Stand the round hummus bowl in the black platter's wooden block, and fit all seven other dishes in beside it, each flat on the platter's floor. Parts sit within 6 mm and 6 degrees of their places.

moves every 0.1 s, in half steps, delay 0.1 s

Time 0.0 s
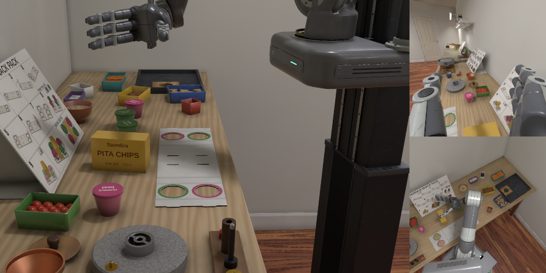C520 R452540540472507404404502529152t500408676i530590678m500590678r470590678e513448585

hold
Ri500503499r500503499
Ri500513494r500513494
Ri500520490r500520490
Ri500528483r500528483
Ri500521485r500521485
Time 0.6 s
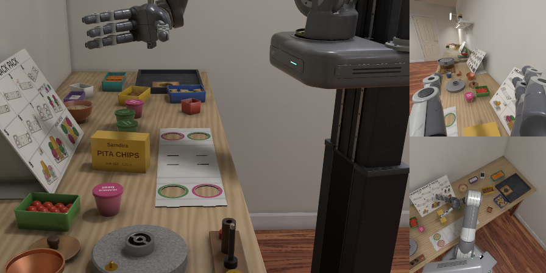C520 R452540540472507404404502529152t500408676i530606671m500590678r470606671e513448585

Ri500511491r500511491
Ri500505496r500505496
hold
hold
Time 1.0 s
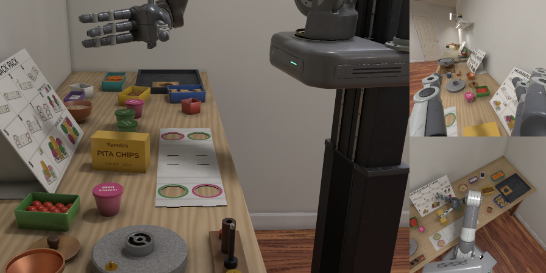C520 R452540540472507404404502529152t500407676i530619662m500590678r470619662e512448585

R500506500i500505496r500505496
R500518500i500504496r500504496e500518500
R500534500i500502498r500502498e500536500
R500546500i500501499r500501499e499546502
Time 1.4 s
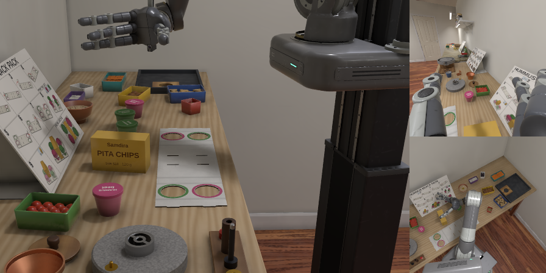C520 R452543540472507404404502529152t500407676i530624658m500590678r470624658e512449586

R500550500e496548505
R500544500e499544502
R500536500e503538497
R501524498e507528492
